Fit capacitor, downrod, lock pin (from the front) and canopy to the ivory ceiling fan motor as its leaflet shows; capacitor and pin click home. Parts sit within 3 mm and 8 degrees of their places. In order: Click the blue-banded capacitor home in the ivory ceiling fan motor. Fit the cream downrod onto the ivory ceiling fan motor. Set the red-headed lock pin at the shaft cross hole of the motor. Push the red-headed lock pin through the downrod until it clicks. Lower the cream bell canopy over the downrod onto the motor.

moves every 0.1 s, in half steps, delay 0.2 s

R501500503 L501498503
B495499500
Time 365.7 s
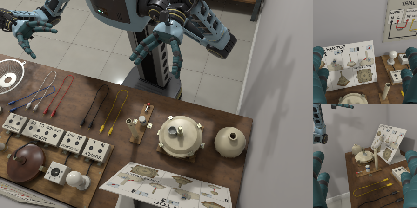C562 R371673414583507445444513418112t519434631i519566631m481566631r481434631e337720501 L486643356459532415411505545112t519566631i519434631m481434631r481566631e545692412

B484498500
B468495499
B455493499
B446492499
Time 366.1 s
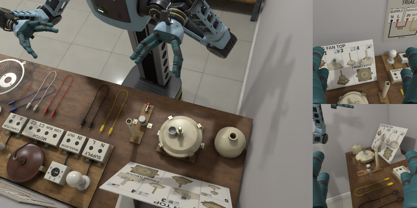C562 R372674417583507445444514418112t519434631i519566631m481566631r481434631e338720504 L487644358459532415411505545112t519566631i519434631m481434631r481566631e546692415

B442491499
B444491499
B453493499
B466495499
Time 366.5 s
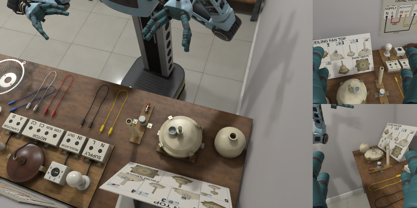C562 R380673441583507445444513418112t519434631i519566631m481566631r481434631e345720524 L495643382458531415411505545112t519566631i519434631m481434631r481566631e553692434

B481497500
hold
hold
hold
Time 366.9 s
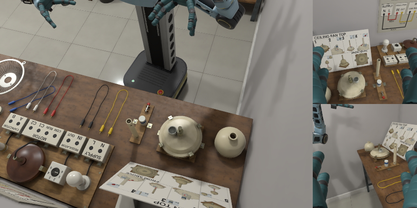C562 R384673453583507444444513418112t519434631i519566631m481566631r481434631e350720538 L499642394458531415411505545112t519566631i519434631m481434631r481566631e558692449

hold
hold
hold
hold
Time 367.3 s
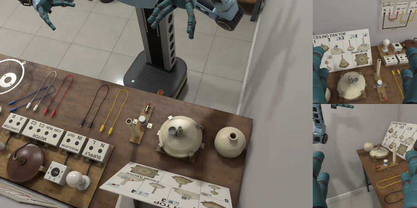C562 R383673451583507444444514418112t519434631i519566631m481566631r481434631e350720538 L498643392458532415411505545112t519566631i519434631m481434631r481566631e558692449

hold
hold
Le489508488
Le478514476
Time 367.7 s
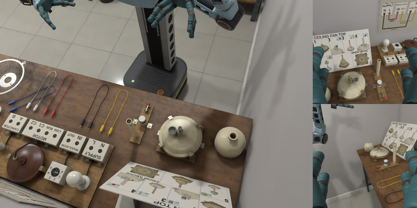C562 R383673451583507444444513418112t519434631i519566631m481566631r481434631e350720538 L498643392458532415411505545112t519566631i519434631m481434631r481566631e558692449

Le468520465
Le463520461
Lt500499500i500501500m500501500r500499500e459520461
L494508501503498499500t500488500i500512500m500512500r500488500e465516470
